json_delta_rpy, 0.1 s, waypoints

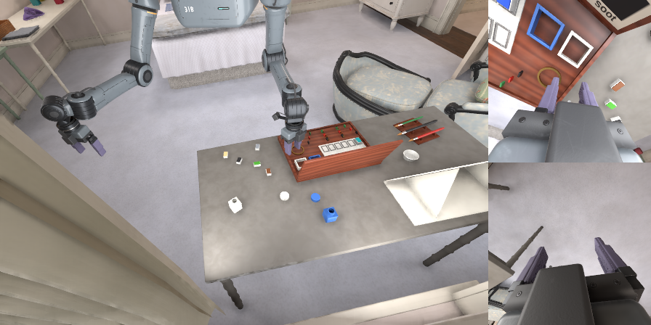R 519 -439 167, 0 0 -100, 0 -100 0, 94. L 296 358 73, -1 3 -100, 75 -66 -3, 42. Base. Camera 992 375 789, -62 -22 -75, -23 97 -9

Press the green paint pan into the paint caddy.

{"right": {"position": {"x": -0.2, "y": 0.1, "z": -0.6}}, "left": {"position": {"x": 23.8, "y": -59.9, "z": -4.6}, "rotation": {"roll": 0.1, "pitch": 0.0, "yaw": -13.7}}, "base": {"forward": -0.2, "left": 0.0, "turn_left": 0.0}}
